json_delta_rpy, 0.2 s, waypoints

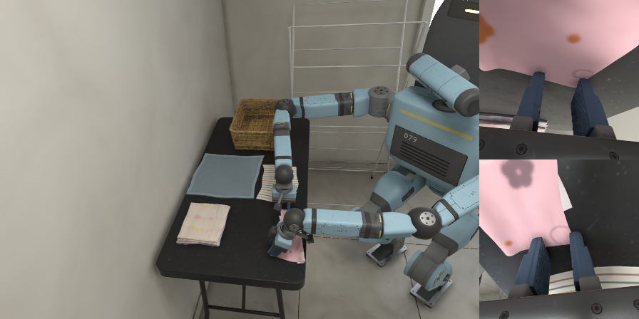R 624 -268 753, 0 0 -100, 71 -70 0, 24. L 796 -126 760, 30 -30 -91, 71 71 0, 31. Camera 1287 515 1783, -41 -69 -60, -82 57 -9

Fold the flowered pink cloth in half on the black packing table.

{"right": {"position": {"x": 0.9, "y": -0.5, "z": -1.0}, "rotation": {"roll": -0.4, "pitch": 0.3, "yaw": 0.0}, "grip": 0.15}, "left": {"position": {"x": -2.8, "y": -3.1, "z": -4.0}, "rotation": {"roll": 0.3, "pitch": 0.4, "yaw": 0.0}, "grip": 0.23}}
